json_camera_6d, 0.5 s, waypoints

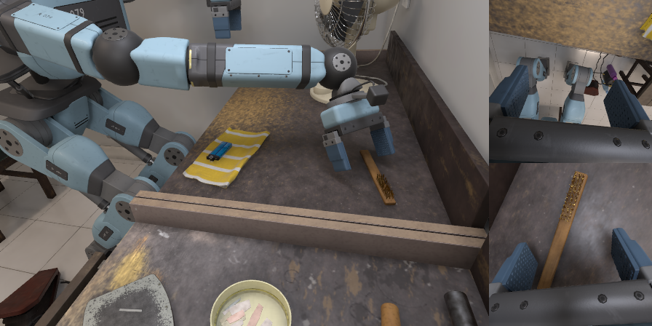R 223 -12 574, 30 95 0, -91 29 -31, 93. L -41 -355 813, 8 83 55, -25 55 -80, 94. Camera 357, -8 -83 -55
{"right": {"position": [0.223, -0.012, 0.574], "rotation": [0.291, -0.095, -0.952, -0.908, 0.288, -0.306], "gripper": 0.093}, "left": {"position": [-0.041, -0.355, 0.813], "rotation": [0.965, 0.077, -0.252, -0.252, 0.547, -0.798], "gripper": 0.094}}

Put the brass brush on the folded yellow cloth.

{"right": {"position": [0.222, -0.002, 0.584], "rotation": [0.277, -0.091, -0.956, -0.915, 0.280, -0.292], "gripper": 0.064}, "left": {"position": [-0.042, -0.355, 0.813], "rotation": [0.965, 0.076, -0.252, -0.252, 0.547, -0.798], "gripper": 0.094}}
